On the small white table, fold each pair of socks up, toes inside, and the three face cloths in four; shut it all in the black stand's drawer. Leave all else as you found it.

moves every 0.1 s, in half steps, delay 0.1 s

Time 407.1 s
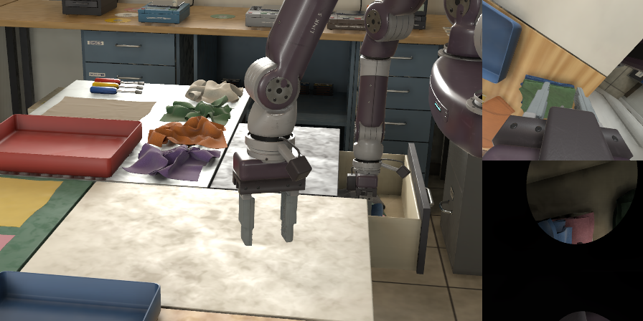C520 R578695676498599486512514598056e584569675 L512622503500600499597500523050e547505512

R502498509506500500510
R502500509506500500500
R504500507504500499509
R503500509
R502500509502500501509
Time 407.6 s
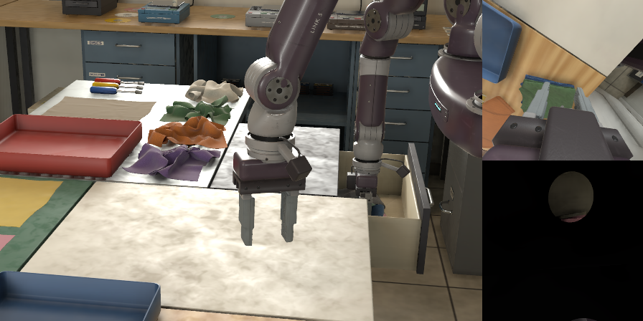C520 R578695678499600491512509599084e584569675 L512622503500600499597500523050e547505512

hold
hold
R502500501
hold
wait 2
R501492496
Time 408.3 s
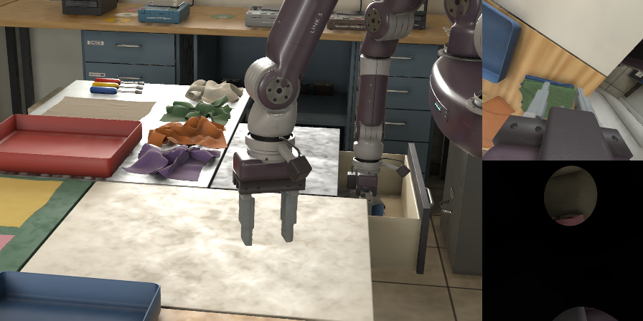C520 R579695679499600492512508599094e584569675 L512622503500600499597500523050e547505512

R500484492
R500478492
R500476492
R500476494
R502474494
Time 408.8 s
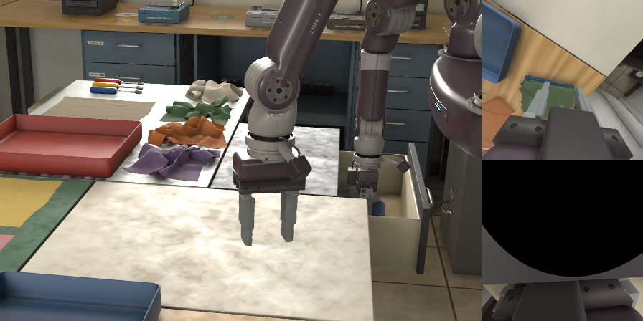C520 R578691678499600492512508599093e584565674 L512622503500600499597500523050e547505512

R503472497502500499500
R507470498
R508468500
R513466500502500501500
R515464500504498499500
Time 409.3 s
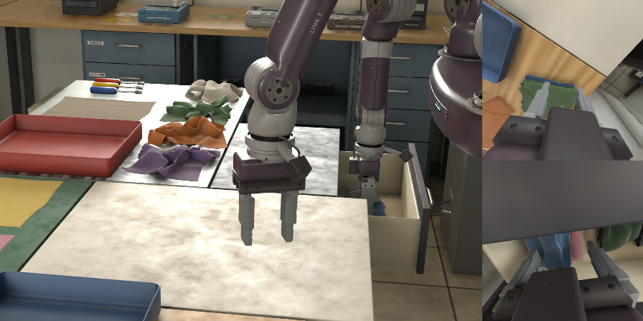C520 R579684678499600494513506599093e584557673 L512622503500600499597500523050e547505512

R517466499504498499500
R511478497
R504492499
hold
hold
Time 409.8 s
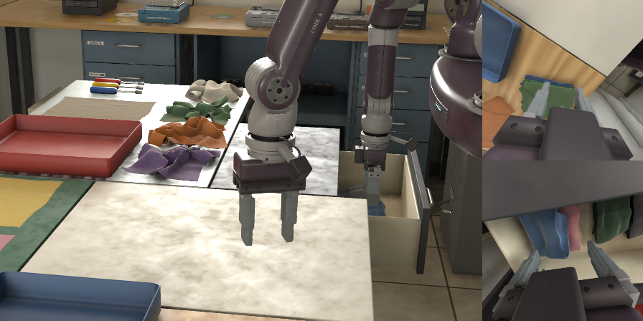C520 R582677678499600496512504599093e586551672 L512622503500600499597500523050e547505512

hold
hold
hold
R501498498
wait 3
R497510495
